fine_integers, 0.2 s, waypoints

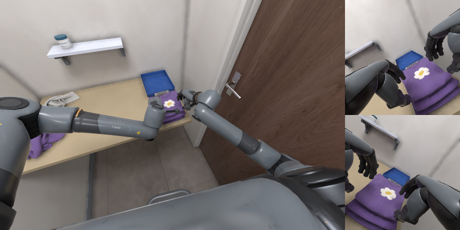R 579 -167 136, 26 22 -94, 95 14 29, 42, tips 17 17 123, 26 76 125, 6 76 124, -15 76 121. L 556 -38 133, 29 -14 -95, -95 -12 -27, 41, tips 16 -18 124, 26 -76 125, 6 -76 125, -15 -76 121. Base. Head -12 52. Camera 124 -16 631, 60 -13 -79, -21 -98 0
57894,-16668,13608,19550,23252,5226,4169,1688,1742,12321,2614,7551,12456,560,7572,12428,-1519,7609,12097,55634,-3830,13284,-22397,20190,-4824,4143,1650,-1782,12374,2617,-7587,12476,560,-7564,12474,-1522,-7642,12099,0,0,0,-2082,9078

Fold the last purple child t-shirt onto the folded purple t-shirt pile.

57923,-16477,15398,19726,23253,4784,4147,1684,1753,12322,2655,7581,12418,560,7642,12422,-1569,7557,12133,55446,-2722,14941,-22562,20214,-4345,4134,1640,-1794,12374,2630,-7602,12456,560,-7559,12478,-1566,-7643,12096,-4,0,5,-2111,9075
